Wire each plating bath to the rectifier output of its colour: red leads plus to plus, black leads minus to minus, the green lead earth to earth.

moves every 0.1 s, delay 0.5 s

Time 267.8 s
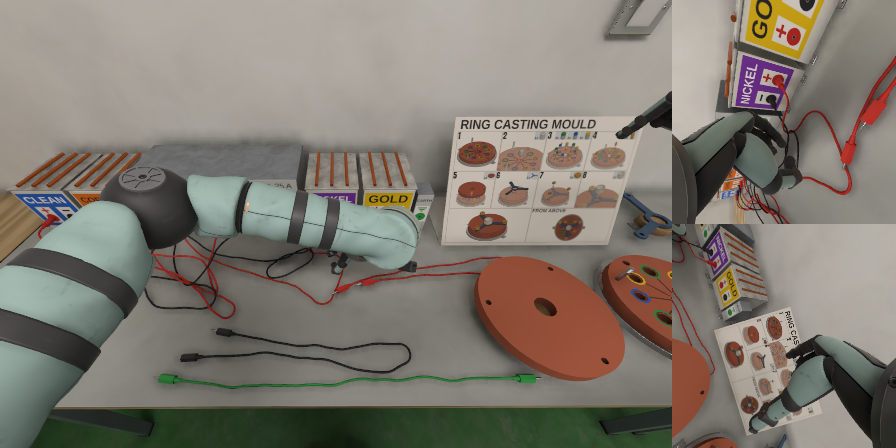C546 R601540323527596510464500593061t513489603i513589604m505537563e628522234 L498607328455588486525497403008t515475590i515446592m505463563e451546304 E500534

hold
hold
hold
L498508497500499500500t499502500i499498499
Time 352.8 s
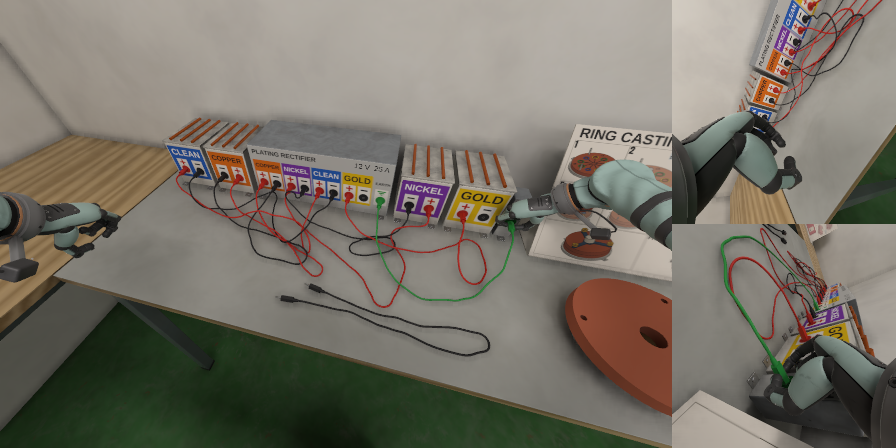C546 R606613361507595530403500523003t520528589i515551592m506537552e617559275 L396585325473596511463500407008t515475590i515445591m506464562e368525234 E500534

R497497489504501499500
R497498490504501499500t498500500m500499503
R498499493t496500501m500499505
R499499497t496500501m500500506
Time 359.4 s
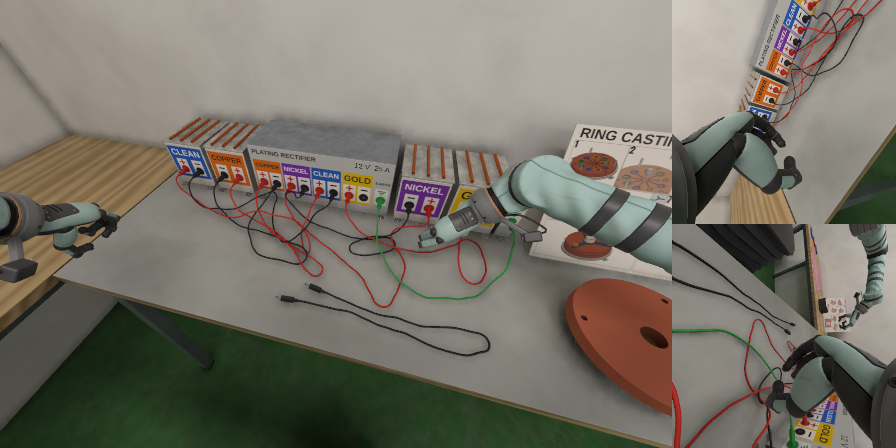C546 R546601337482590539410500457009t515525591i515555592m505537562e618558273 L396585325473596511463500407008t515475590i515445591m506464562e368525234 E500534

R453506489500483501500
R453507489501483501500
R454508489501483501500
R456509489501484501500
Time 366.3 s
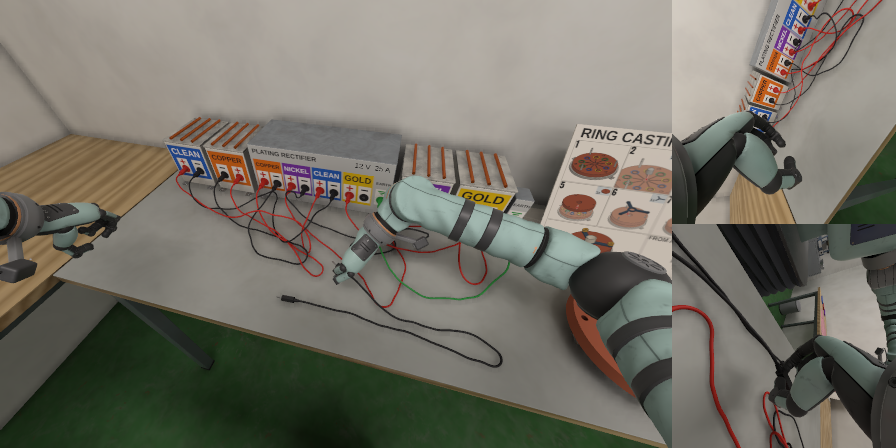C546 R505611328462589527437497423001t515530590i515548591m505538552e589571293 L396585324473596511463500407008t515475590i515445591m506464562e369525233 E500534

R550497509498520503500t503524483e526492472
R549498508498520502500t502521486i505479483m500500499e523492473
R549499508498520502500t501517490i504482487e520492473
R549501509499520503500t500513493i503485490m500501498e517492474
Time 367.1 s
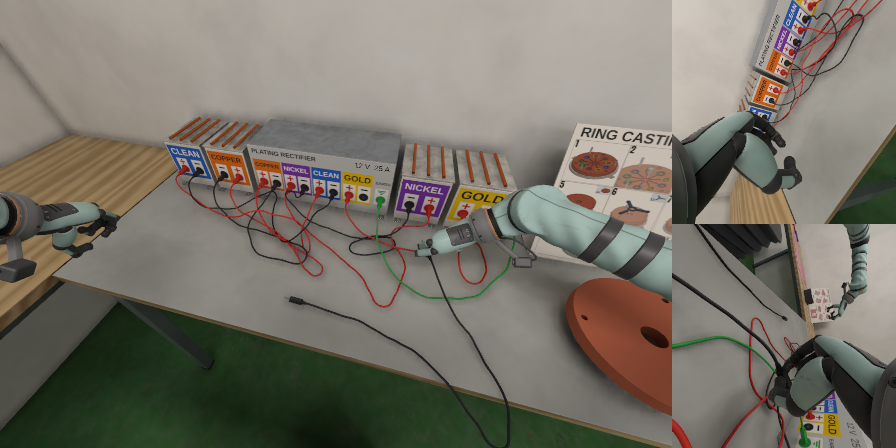C546 R552608337478589541403486479001t515530590i515548591m505538552e622563265 L396585325473596511463500407008t515475590i515445591m506464562e368525233 E500534

R535503506500514502500
R523502504500510501500t501515492i503485490
R512500502t501514492i503486490
R503499500501502500500t501512494i503488492
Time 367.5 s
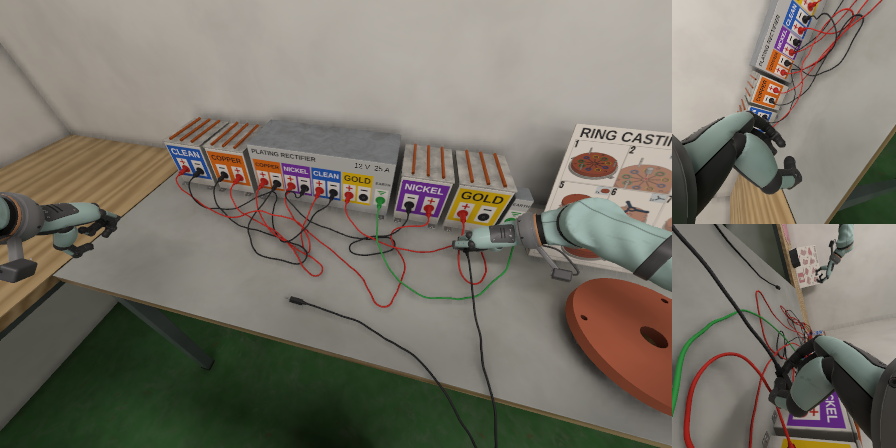C546 R572609340487589544402482506002t515529590i515548591m505538551e627560257 L396585325473596511463500407008t515475590i515445591m506464562e368525234 E500534

hold
hold
hold
hold
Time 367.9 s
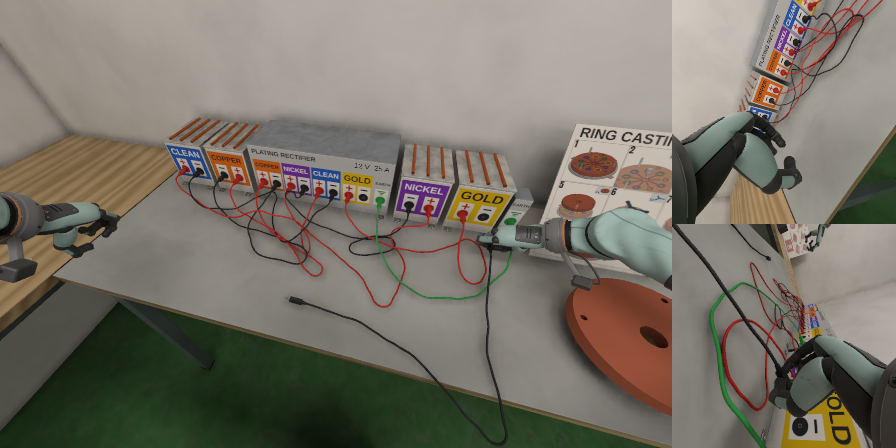C546 R585612343492589546405479525002t514529590i516548591m505538552e629560251 L396585325473596511463500407008t515475590i515445591m506464562e368525234 E500534

hold
R499499499
hold
R499498499
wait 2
Rt501511495
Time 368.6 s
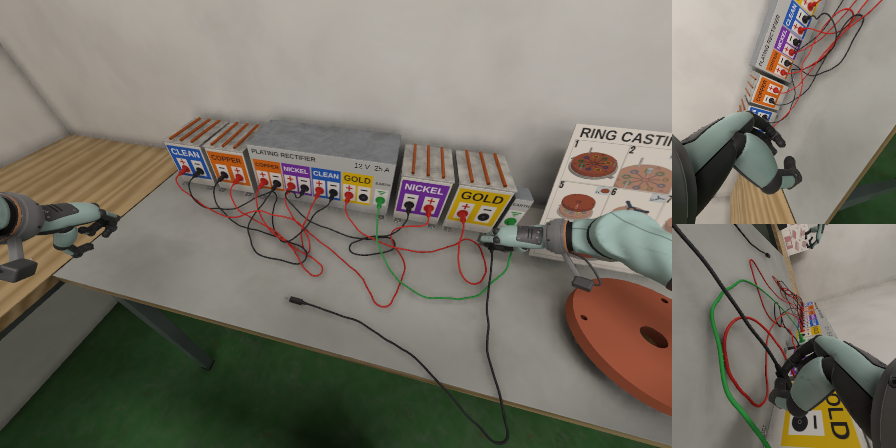C546 R586611343493588547406479525002t514529590i515548591m505538552e629560251 L396585325473596511463500407008t515475590i515445591m506464562e368525234 E500534

Rt501509496i502490494
Rt501508496
Rt501508497i502491495
Rt500507497i502492495
hold
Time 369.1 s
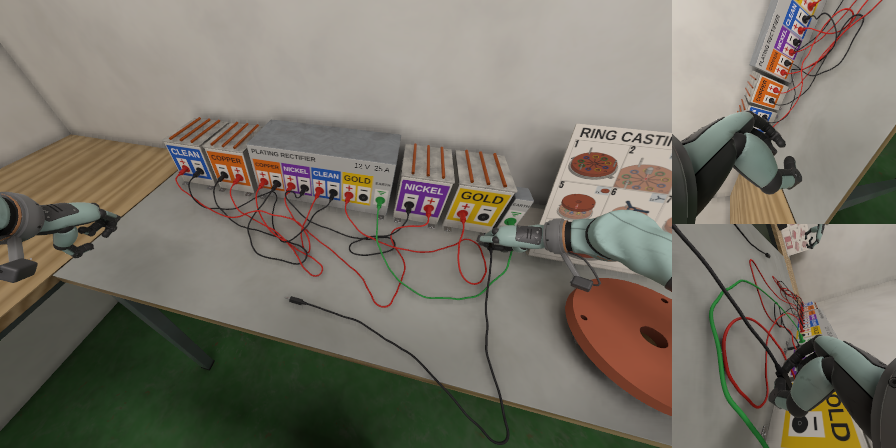C546 R585612343493588547406479525002t514529590i515548591m505538552e629560251 L396585325473596511463500407008t515475590i515445591m506464562e368525234 E500534

hold
Ri500493496
Rt501507497
R502499505499500500500e497501508
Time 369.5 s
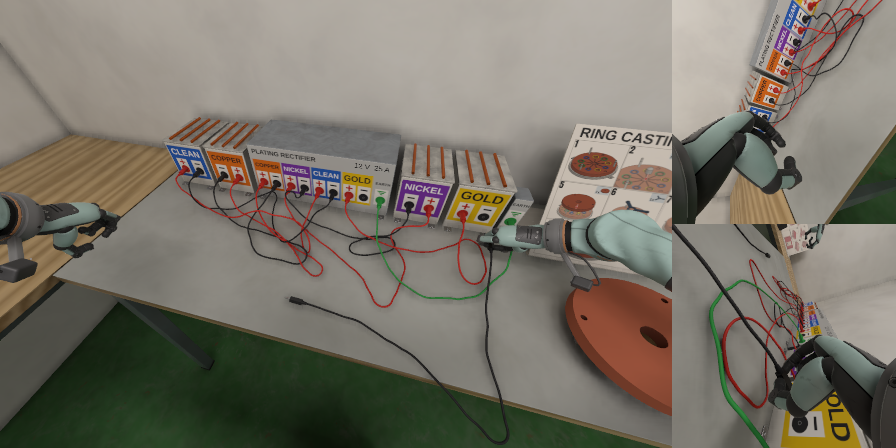C546 R585611343493588547406479525002t515528590i515548591m505538552e629560251 L396585325473596511463500407008t515475590i515445591m506464562e368525234 E500534

R504500515498500500500e493505517
R506502521497501501500
R506502524497501501500t501508497i502492496
R505500520497501500500t501509496i502491495
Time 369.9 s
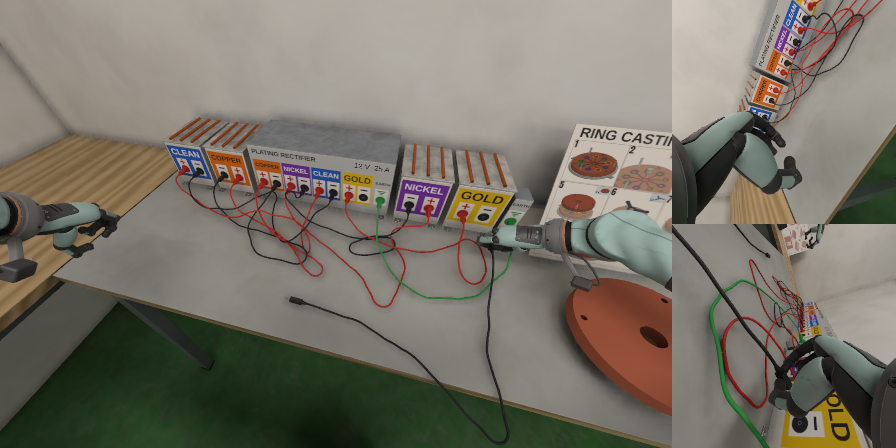C546 R585612343493588547406479525002t514528591i516548591m505538552e629560251 L396585325473596511463500407008t515475590i515445591m506464562e368525234 E500534

R504499514498501500500t501511495i502489494
R503499509t501512494i501489493
R502498507t501507497i500493496
R502498506i499494496
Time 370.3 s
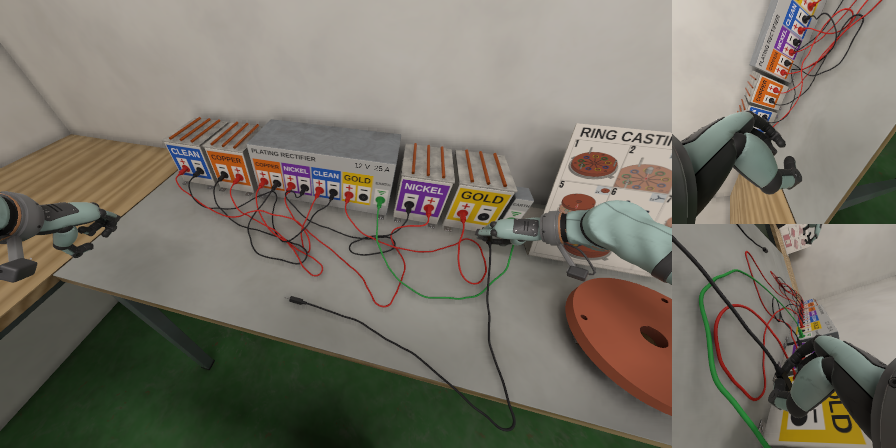C546 R587612349492589544406479526003t514528591i515548591m505538552e627562256 L396585325473596511463500407008t515475590i515445591m506464562e368525234 E500534

R502499507
R502499507
R502498506
R501498504
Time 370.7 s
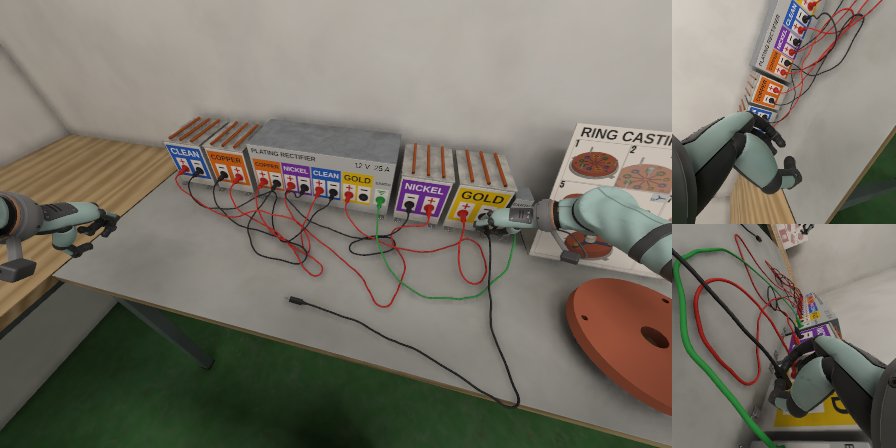C546 R589613356492591541406479528002t514528591i518548591m505538552e623565263 L396585324473596511463500407008t515475590i515445591m506464562e368525233 E500534

hold
Rt501508496i501492496
Rt501510496i502491495
Rt501512494i502489493m500500501
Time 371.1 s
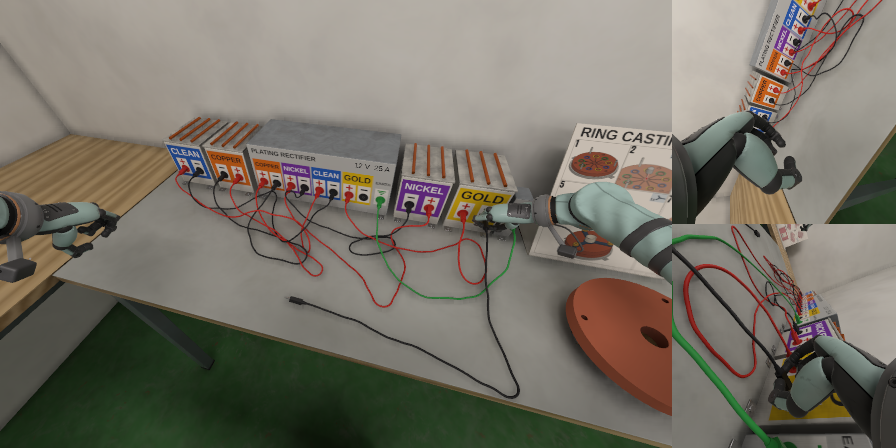C546 R590613360492591541406479528003t514528591i516548591m505538552e621566266 L396585324473596511463500407008t515475590i515445591m506464562e368525233 E500534

R501498501t502519489i503483488
R501498503
R502498505t502521487i503481486
R503499505t504523485i505479482
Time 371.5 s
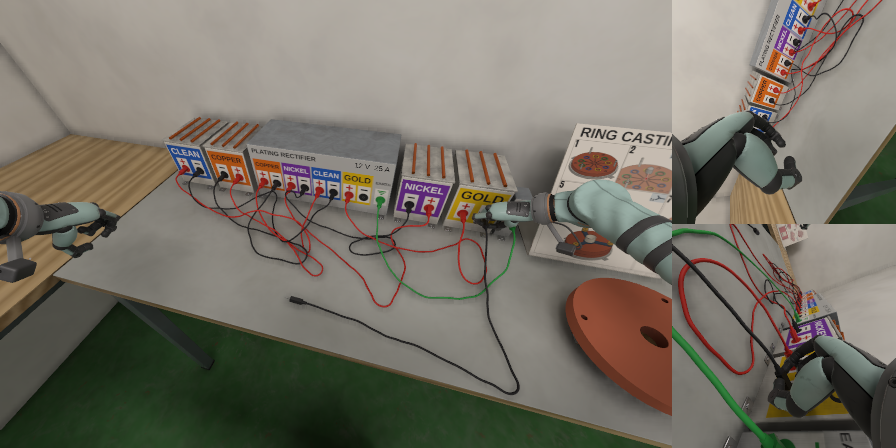C546 R590613361492591541406479528003t515528591i516548591m505538552e620566268 L396585325473596511463500407008t515475590i515445591m506464562e368525234 E500534

R503499505t504525482i506477479
R504500506t504527480i507475476
R504500507
R504499508i507474475
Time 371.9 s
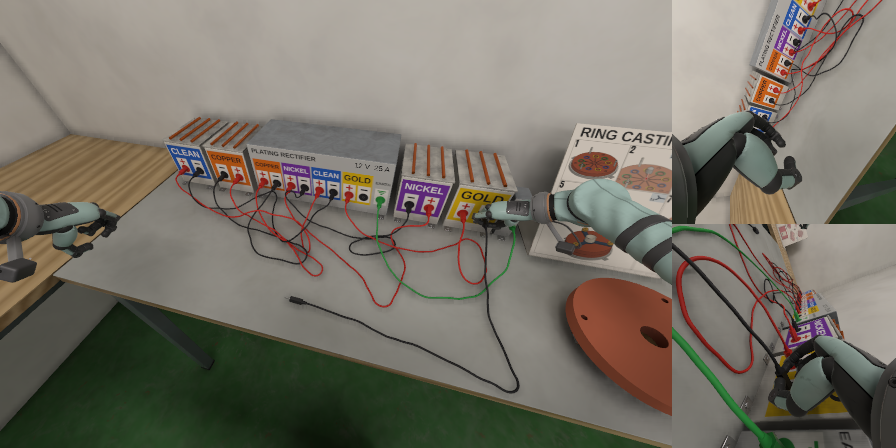C546 R590613362492591541406479528002t515529590i516548591m505538553e620567268 L396585325473596511463500407008t515475590i515445591m506464562e368525234 E500534

R504499508t502526480i507474476
hold
hold
hold
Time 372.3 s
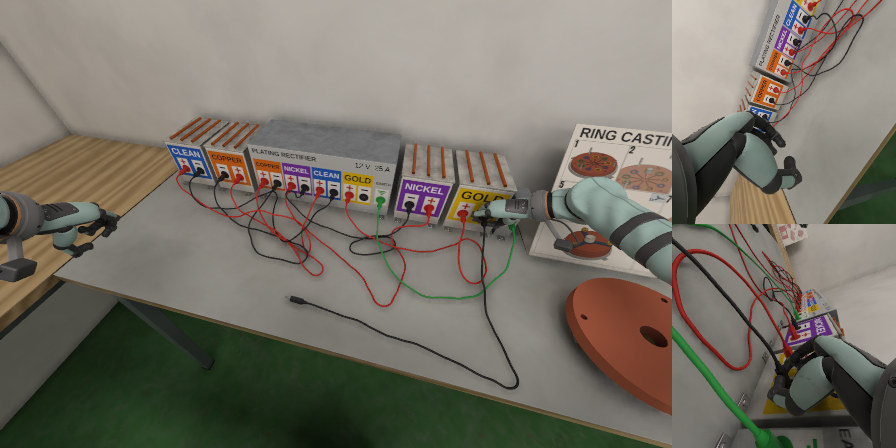C546 R591613364492591541406479527000t517530589i516549591m505538553e618567271 L396585325473596511463500407008t515475590i515445591m506464562e369525234 E500534

R501498501t501522484i506475479
R500498498t499511494i502487492
Rt500499500i500499500
R500499499i499501500
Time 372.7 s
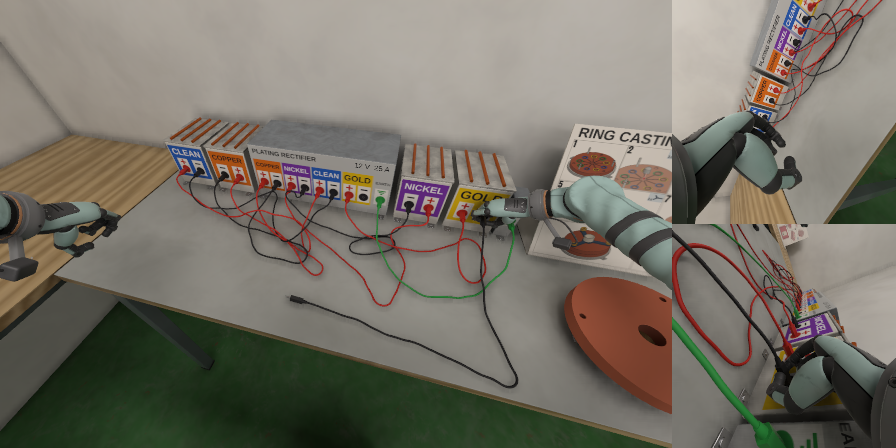C546 R591614366492591541406480527000t519532587i515549591m505538553e617568273 L396585325473596511463500407008t515475590i515445591m506464562e368525235 E500534

Rt500499500i499501500
R500498498t500499499i499501499
R498498495i500501499
R497498492501499500500t500499499i500501499
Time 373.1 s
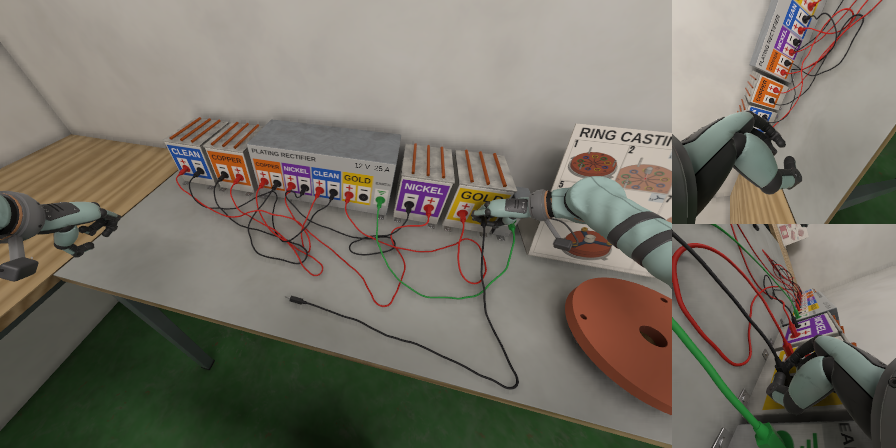C546 R591613364492591542406479527000t519531588i517549592m505538553e618567270 L396585325473596511463500407008t515475590i515445591m506464562e368525234 E500534

R497497490502499500500t500499500
R497498489502499500500e506496493
R497498490e505496494
R497498491501499500500t499500501i500501500m500499503
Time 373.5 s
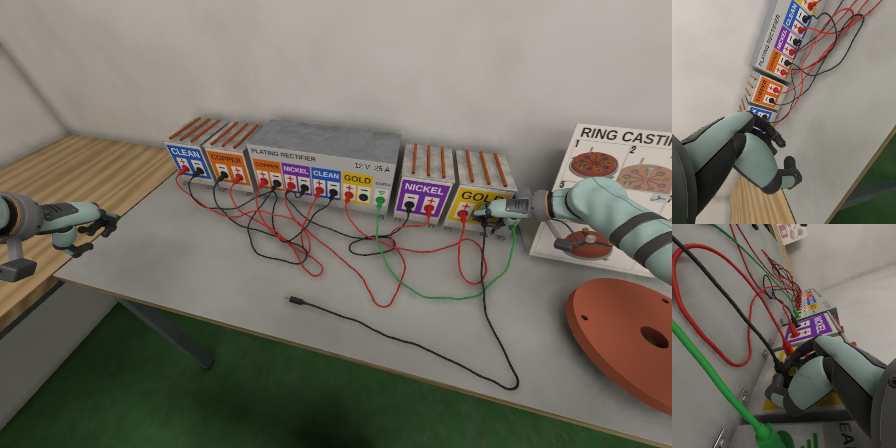C546 R591613364492591541406479528003t520529588i515551592m505538553e618567270 L396585325473596511463500407008t515475590i515445591m506464562e368525234 E500534

R498498494t497499502m500500505
Rt496499502m500500505
Rt497499502m500500505
Rt498499501m500499504
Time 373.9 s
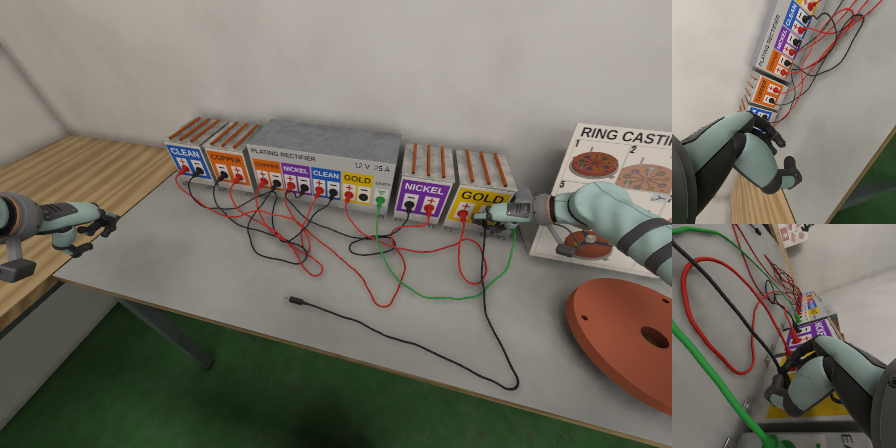C546 R590613360492590543406479526005t519528587i515552591m505538553e621566266 L396585324473596511463500407008t515475590i515445591m506464562e368525233 E500534

Rt499502501i500498500m500499504
Rt499505500i500495500
hold
R501498499i500495500
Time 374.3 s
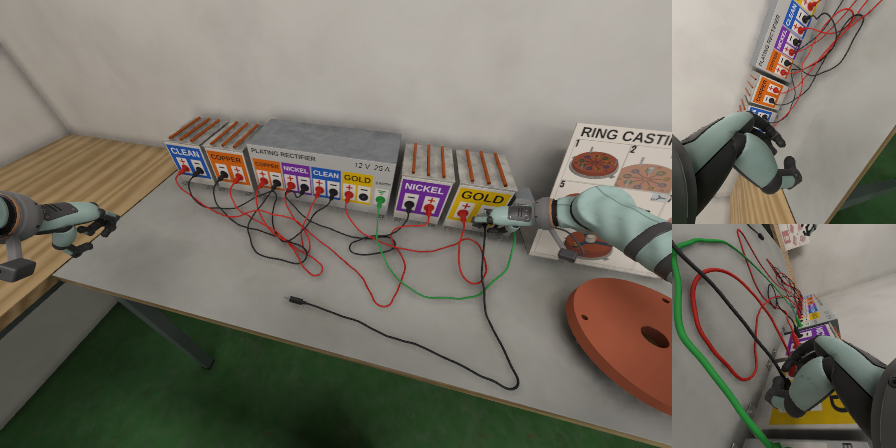C546 R589613358492589544406479525006t516527589i515553591m505538558e622566264 L396585324473596511463500407008t515475590i515445591m506464562e368525233 E500534

Ri501495500
Rt500502500i501495500
Rt500498500i500499500
Rt501511494i502489493m500500499
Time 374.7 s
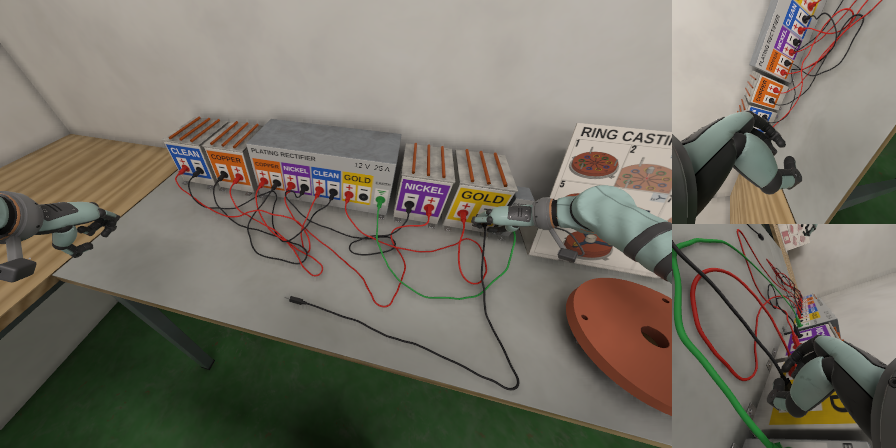C546 R589613358492589544406479525003t515528590i515551591m505537562e622566264 L396585324473596511463500407008t515475590i515445591m506464562e368525233 E500534

Rt504522485i505479483m500500497
Rt506528477i507475475
Rt505526478i507476477m500500497
Rt504523483i506479482m500500497
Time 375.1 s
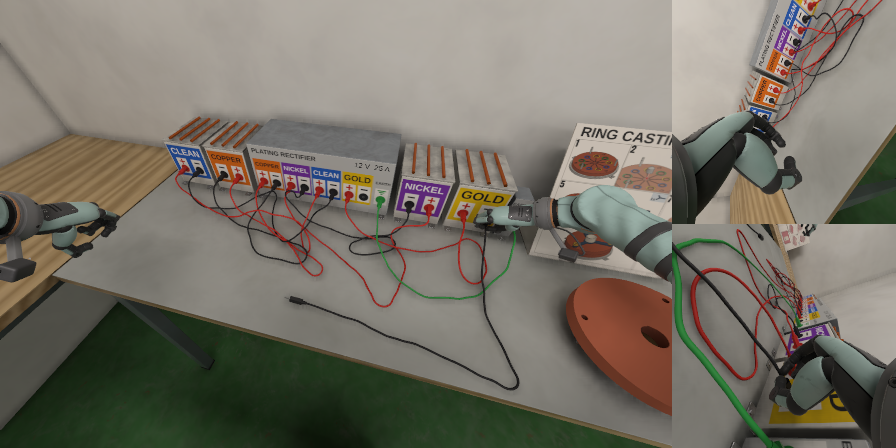C546 R589613358492589544406479525000t515531590i516546592m505537562e622566264 L396585324473596511463500407008t515475590i515445591m506464562e368525233 E500534

Rt503519487i505481486
Rt502516490i504484489m500500497
Rt502514492i503486491
Rm500500498
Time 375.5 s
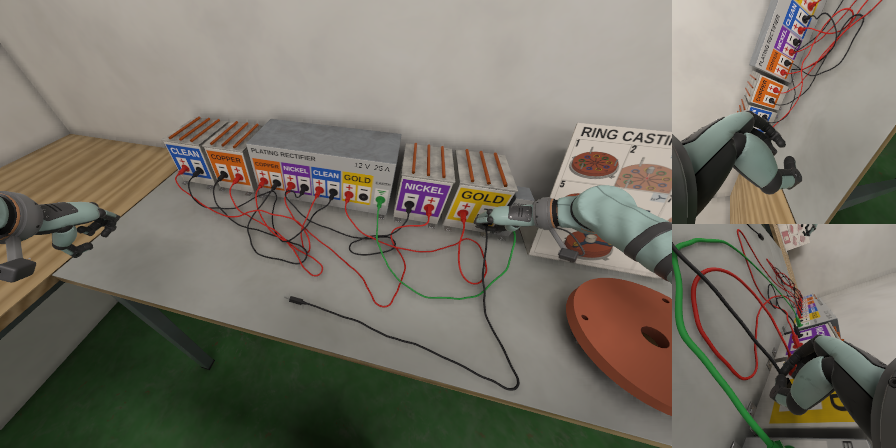C546 R589613358492589544406479525000t515533589i516544591m505537560e622566264 L396585324473596511463500407008t515475590i515445591m506464562e368525233 E500534

Rm500500498
R501499500
R502499502
R502499503t502516490i503484489m500501498
R502499505t503519487i504482486
R503500507t503522484i505480483
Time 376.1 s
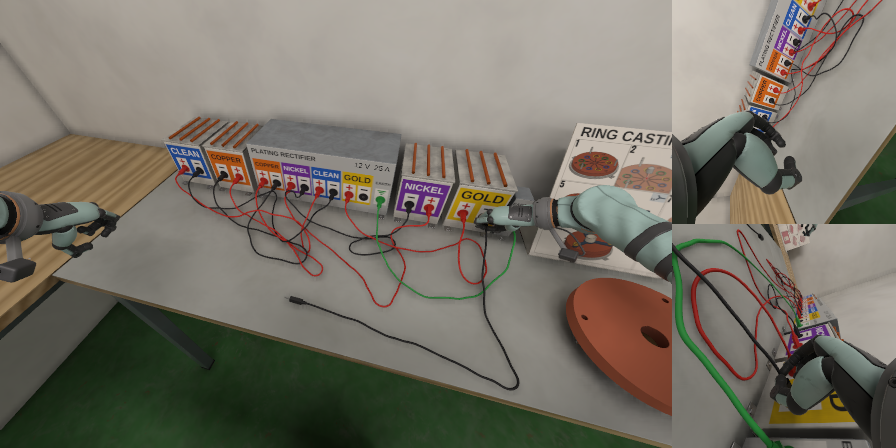C546 R589613358492589544406479525000t515532590i516545592m505537555e622565264 L396585324473596511463500407008t515475590i515445591m506464562e368525233 E500534

R503500507t504524482i505478480
R502500507t504526480i506476478
R503499507t505527477i507475475
Rt505527478i507475476
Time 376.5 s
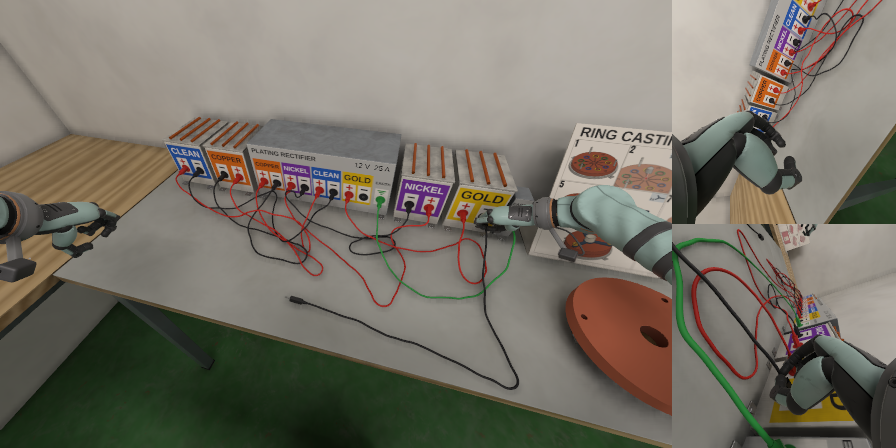C546 R590613359492589544406479525000t515532590i516545592m505537554e622566265 L396585325473596511463500407008t515475590i515445591m506464562e368525234 E500534

hold
hold
hold
R502500502t504524481i506477480m500500501
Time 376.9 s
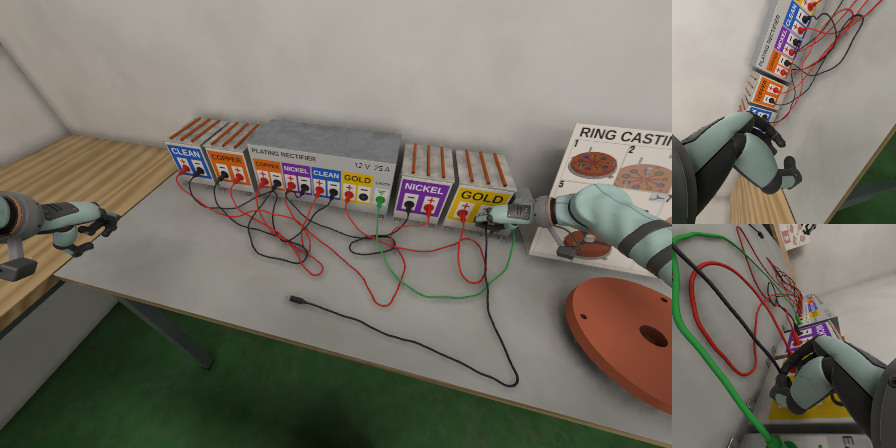C546 R590613361492589544405479525000t516533589i516544591m505538552e621567267 L396585325473596511463500407008t515475590i515445591m506464562e368525235 E500534

R500500498t502513492i503488491m500499504
R500500498t499498500i499503500m500497507
Rt499492502i499510501m500499505
Rt499491502i498511501m500500506
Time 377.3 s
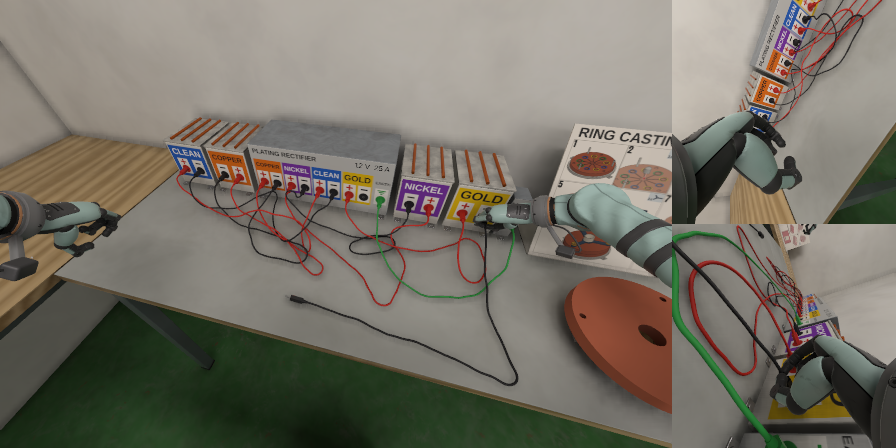C546 R590613361492589544405479525000t516533589i516545590m505538552e621567268 L396585325473596511463500407008t515475590i515445591m506464562e368525235 E500534

Rt500491502i499509501
Rt500497501i500503501
Ri500499500
Rt500501500
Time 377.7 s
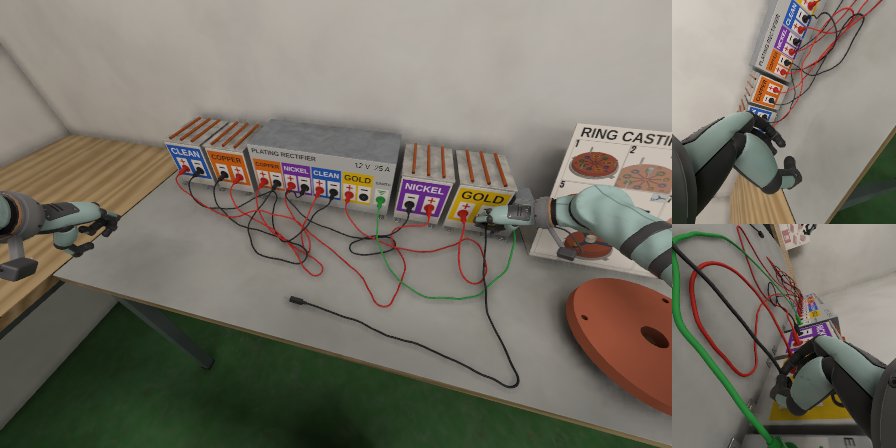C546 R590613360492589544406479525000t515532588i516546590m506536557e621567265 L396585325473596511463500407008t515475590i515445591m506464562e368525234 E500534

Rm500500501
R501498499
hold
hold
hold
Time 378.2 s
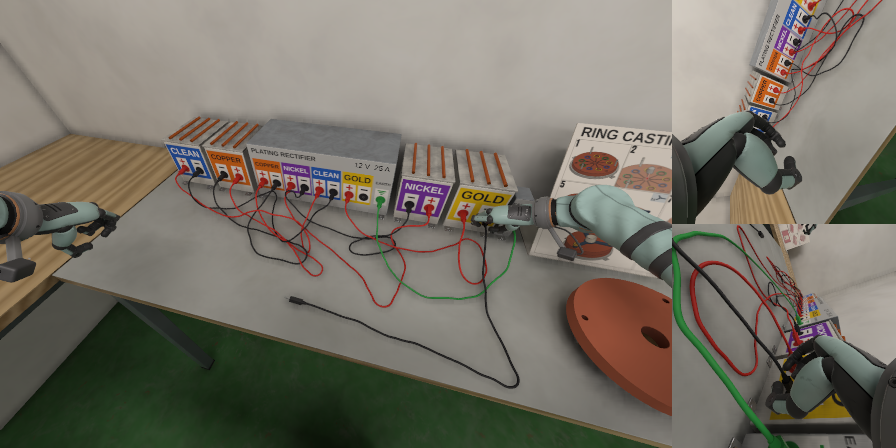C546 R590614359492589544406479525009t514524591i515555592m506536562e621567265 L396585324473596511463500407008t515475590i515445591m506464562e368525233 E500534

R501489493 L512500498t499505500i499496500
R501480487 L525502497501499501500
R502474480500503499500 L536504495501499503500
R504471474498507499500 L545506494501499503500i500499500
R506471471496515498500 L549507495501499503500
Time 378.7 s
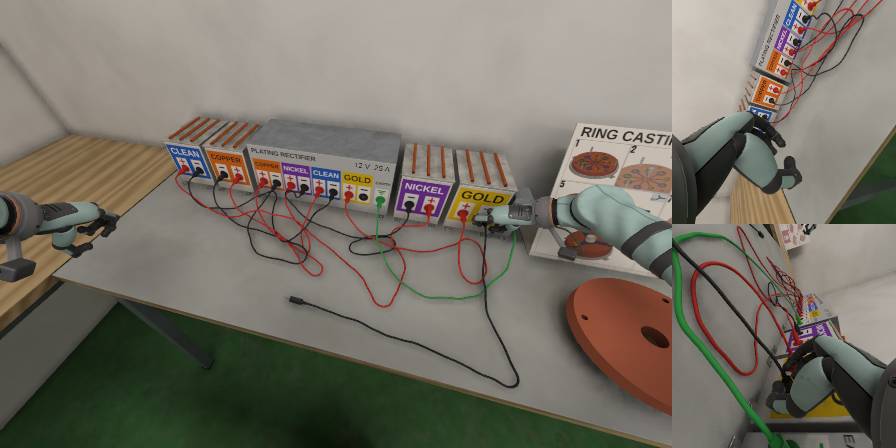C546 R590613359492589544406479525009t515524591i515555591m506536563e621567265 L396585324473596511463500407008t515475590i515445591m506464562e368525233 E500534

R508473470495522497500 L549509495501499503500
R509475471494525497500 L549511495501499502500
R510478472493525498500 L549512495501499502500e521513554
R510480472493525498500 L548514495501499503500e527512556
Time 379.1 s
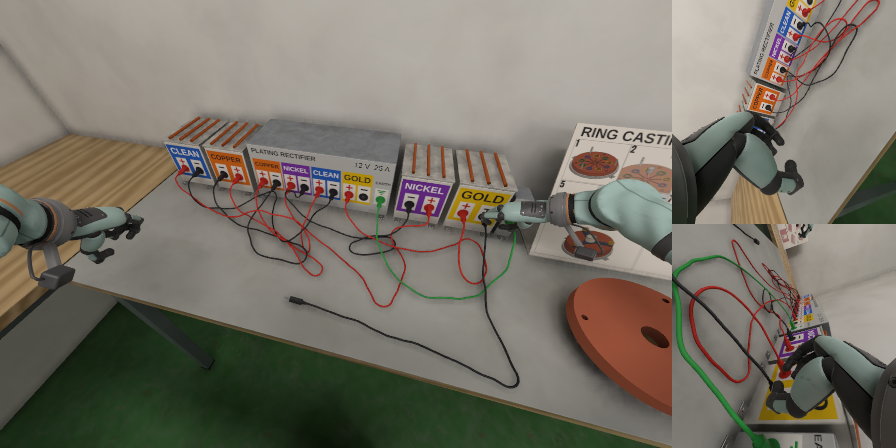C546 R591605353495590544406480529009t515524591i515555591m506536563e626561259 L408586323470595511464500407015t514480590i514441592m506464562e368526238 E500534

R510482472493526499500 L548515495501499503500e533516555
R510484474494525499500 L547516495501498502500e539518552
R509486476495523499500 L546517494501498502500e545517548
R507490481495519500500 L546519494502499503500e550517544
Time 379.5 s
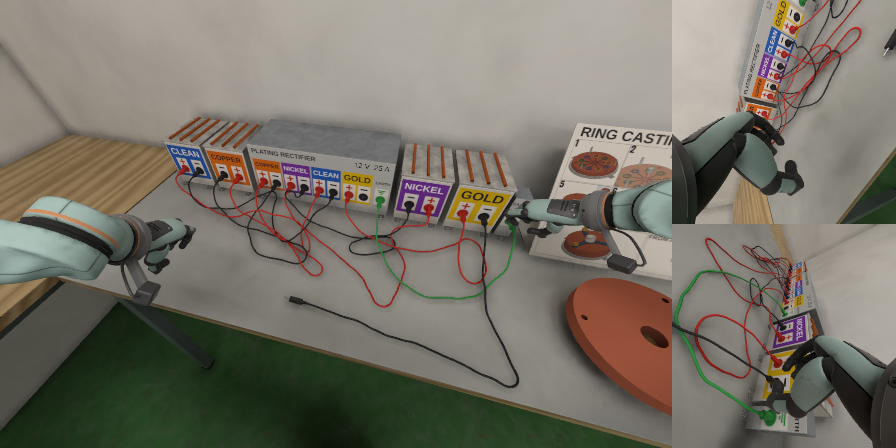C546 R595594340512593536421488560009t515524591i515555591m506536563e631541246 L430591321465593512466500406015t514480590i514441592m506464562e372532257 E500534

R505493487496513501500 L545520495502499503500
R503496493498507500500 L544521495501499502500
R500498497 L541520495500500502500
L532515496500500501500
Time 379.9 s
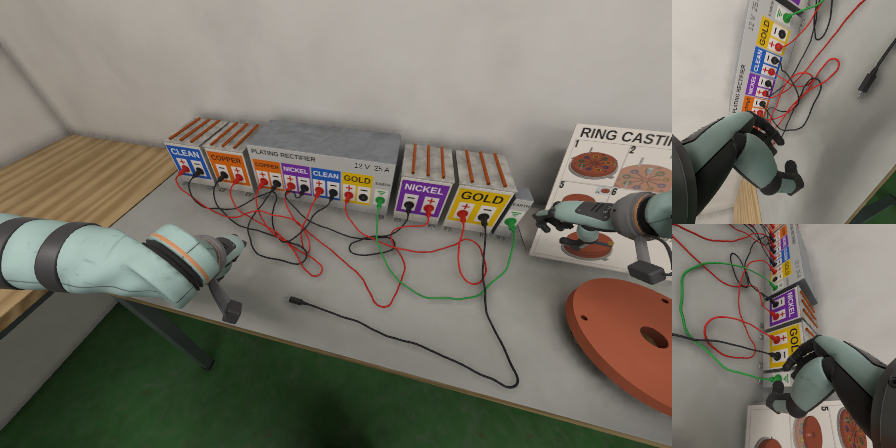C546 R600587328525595520449496586009t515524591i515555591m506536563e630527236 L452599319461591513468500405015t514480590i514441592m506464562e386538281 E500534

L521510496501500500500
L509504497501500500500
hold
L499499499
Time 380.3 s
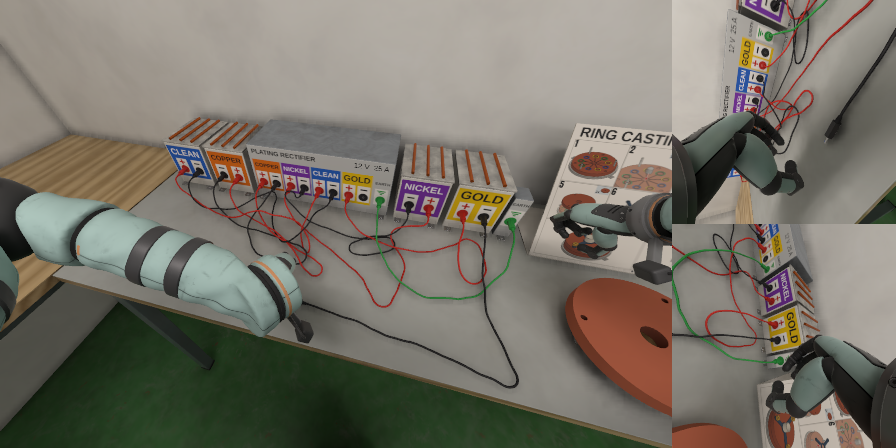C546 R602585323528595511464500593009t515524591i515555591m506536563e628523232 L473610317456589514470499405015t514480590i514441592m506464562e415547300 E500534

hold
hold
hold
hold
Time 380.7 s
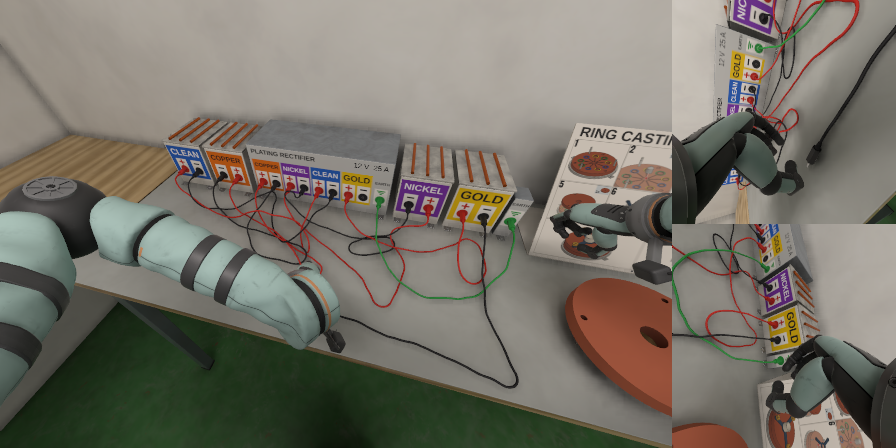C546 R602585323528595511464500593009t515524591i515555591m506536563e628523232 L479613317455588514470500405015t514480590i514441592m506464562e422549303 E500534

hold
R498498498 L497499499
hold
R498498499
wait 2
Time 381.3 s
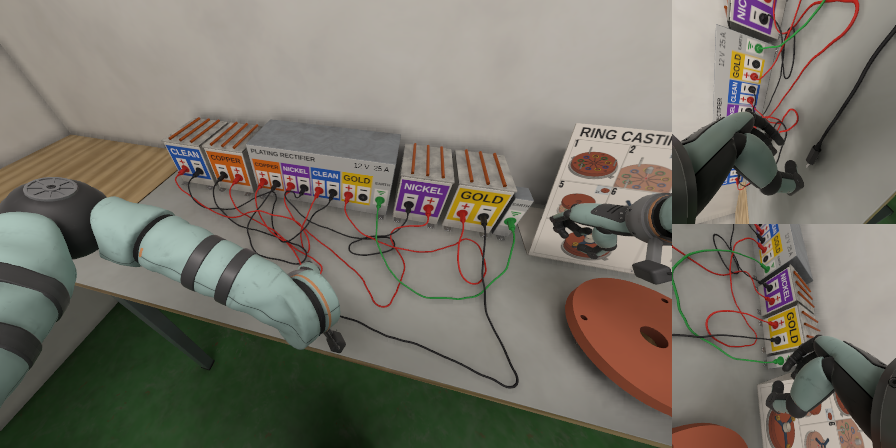C546 R602585323528595511464500593009t515524591i515555591m506536563e628524232 L479613317455588514470500405015t514480590i514441592m506464562e422549303 E500534

L498507499500499500500
L497516499
R499498499 L497517500
L497515499
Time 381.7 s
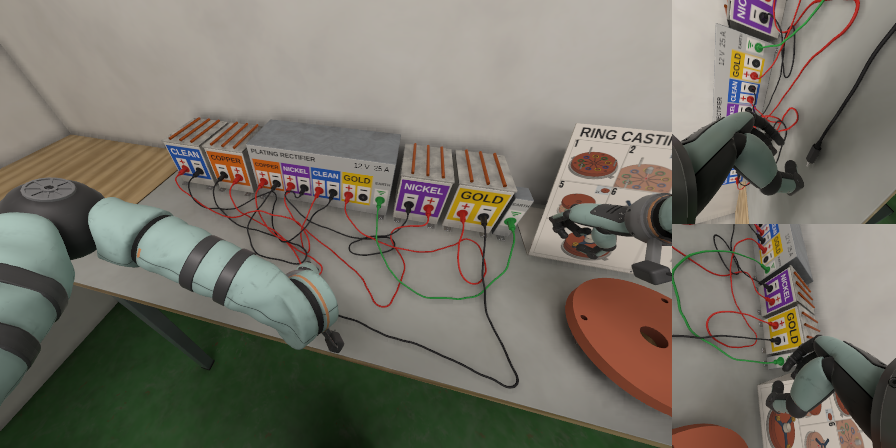C546 R601585323528595511464500593009t515524591i515555591m506536563e628524232 L479613317455588514470500405015t514480590i514441592m506464562e422549302 E500534

L498512499
L499510499500499500500
L499509499
L499508499
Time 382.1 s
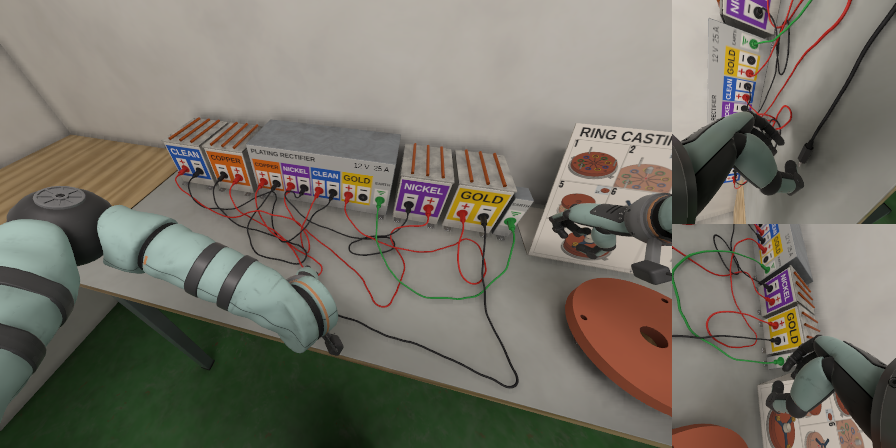C546 R601585323528595511464500593009t515524591i515555591m506536563e628524232 L478618317455588514471500404015t514480590i514441592m506464562e422552302 E500534

L499504499
hold
hold
hold
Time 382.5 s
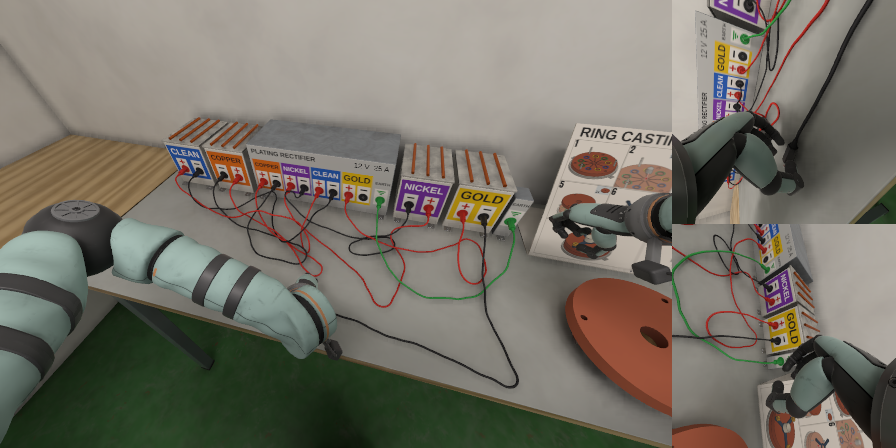C546 R601585323528595511464500593009t515524591i515555591m506536563e628524232 L478624317455588513471500404015t514480590i514441592m506464562e422557302 E500534

Lt501495501i500504501
hold
Lt501496500
Lt501497500i501505500
Li501505500
L499501498
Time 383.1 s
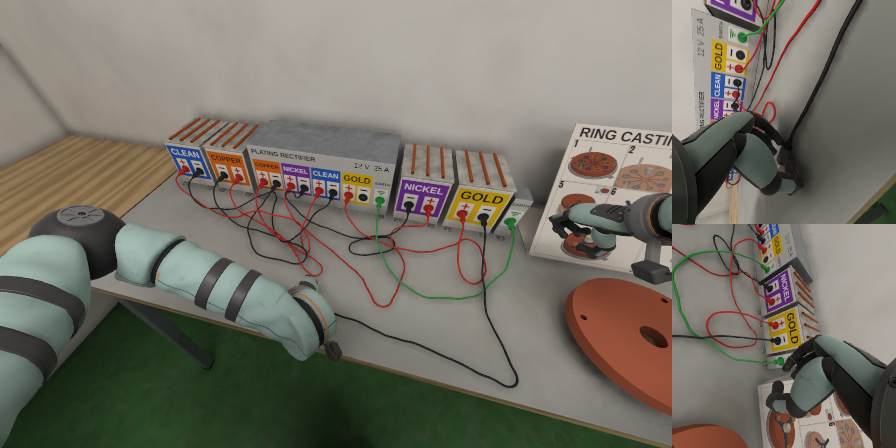C546 R602585323528595511464500593009t515524591i515555591m506536563e628524232 L478625317455588514472500404015t514480590i514442591m506464562e422559302 E500534

Lt501498500i501505500
Lt501498500
Lt500497500i500504501
Lt501500500i500501500
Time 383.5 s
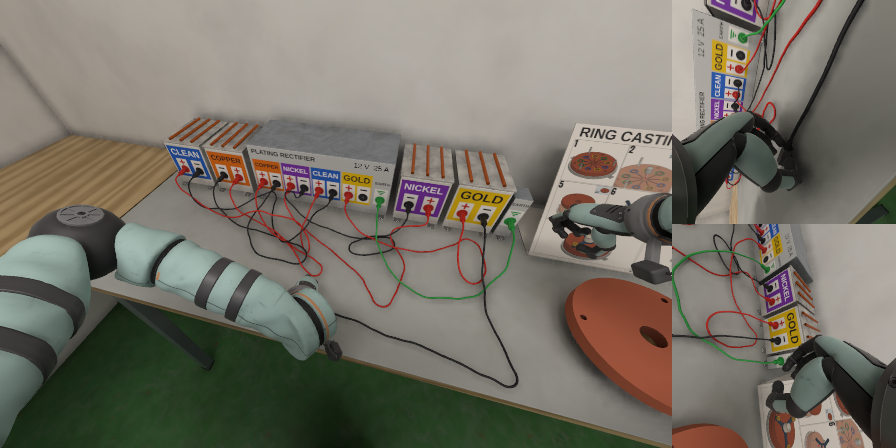C546 R601585323528595511464500593009t515524591i515555591m506536563e628524232 L478625317455588514472500404009t514476591i514444591m506464562e422558302 E500534

Lt501494497i501506497m500499498
Lt502489494i502511494m500500497
Lt502487493i502512493
Lt502487494i502513494m500500497
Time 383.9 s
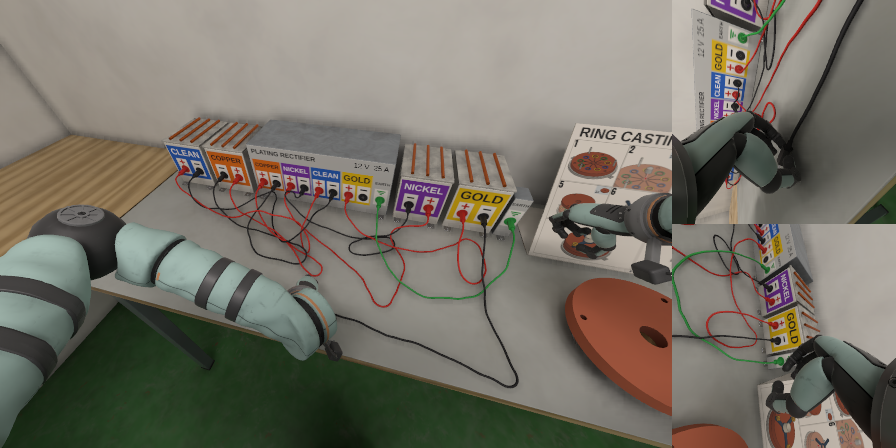C546 R601585323528595511464500593009t515524591i515555591m506536563e628524232 L478625317455588514472500404005t514474590i515449591m506464562e422559302 E500534

Lt502487494
Lm500500497
Lt503487494
hold
Li500512494m500500497
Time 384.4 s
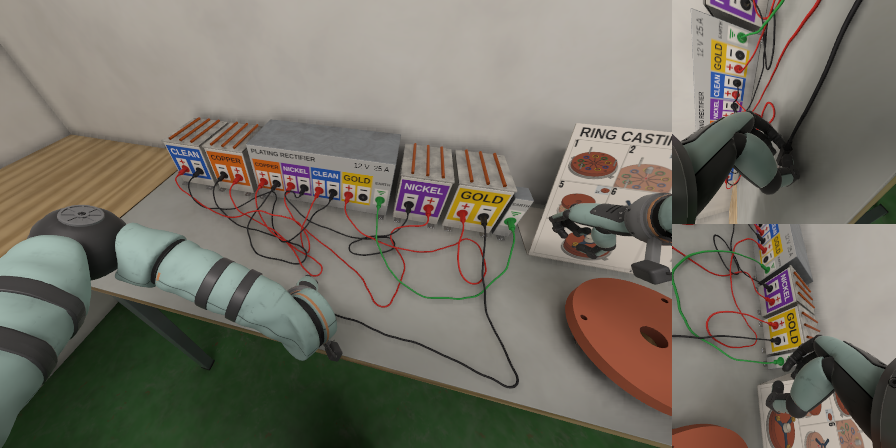C546 R601585323528595511464500593009t515524591i515555591m506536563e628524232 L478625317455588514472500404002t514472589i516451590m506464559e422559302 E500534

hold
hold
hold
Lt502486493m500499499
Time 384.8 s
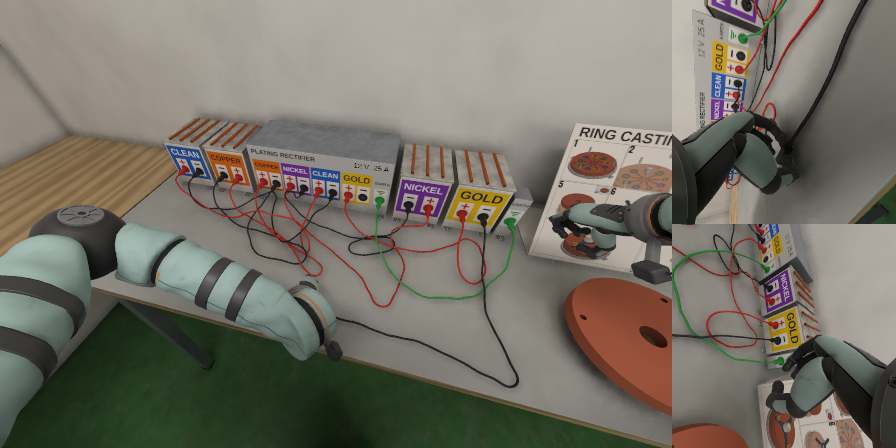C546 R601585323528595511464500593009t515524591i515555591m506536563e628524232 L478625317455588514471500404001t514472589i518453590m506464556e422558302 E500534

hold
L498499499t502483491i503514491
L498489499t504476484i505520484
L499477500500501500500i506521483
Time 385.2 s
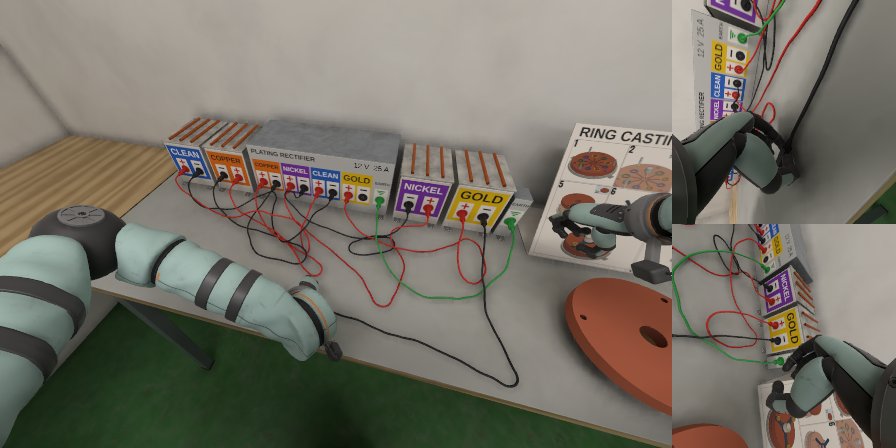C546 R601585323528595511464500593009t515524591i515555591m506536563e628524232 L478625317455588514471500404001t515472589i516452590m506464554e422559302 E500534

L499469502500505500500t503478486i505520485m500499500
L498465504500509500500t501483491i504518489m500499499
L496465509499517499500t500487494i503514492
L494469515499524499500t500489495i503513493
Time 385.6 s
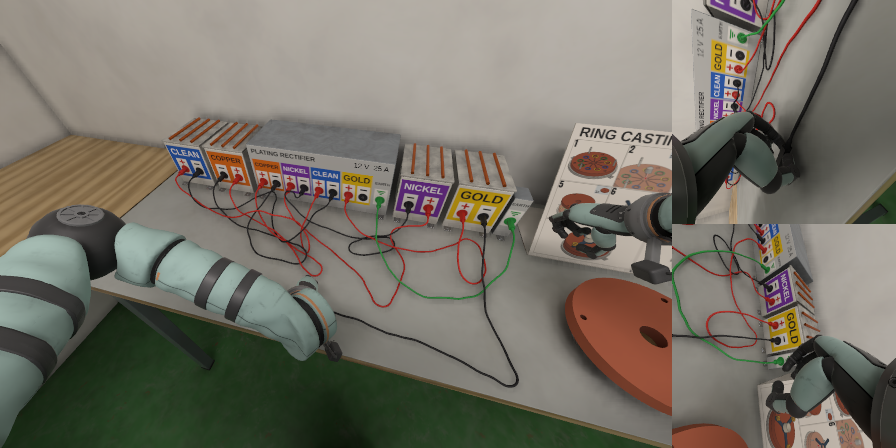C546 R601585323528595511464500593009t515524591i515555591m506536563e628524232 L478625317455588513471500404001t515471589i515452591m506463553e422558302 E500534

L493474516499526500500t501486492i503515490
L494477515499524500500t502483490i504517488
L496482512500520500500t502480488i504519486m500500501
L497488508500514500500t503478486i505521483
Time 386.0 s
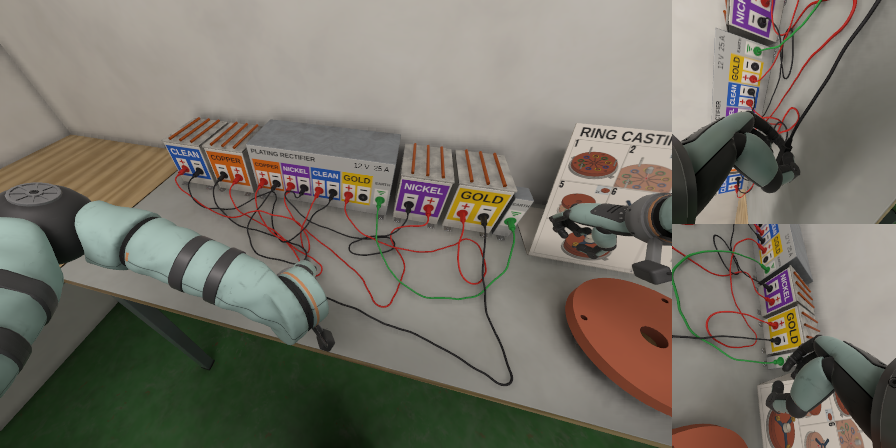C546 R601585323528595511464500593009t515524591i515555591m506536563e628523232 L477611319457588518461500408001t516470590i515452592m506462552e418550301 E500534

L498494504500507500500
Lt502483490i504518487m500500499
L499499499t500487493i503514491
Lt500489494i503513492
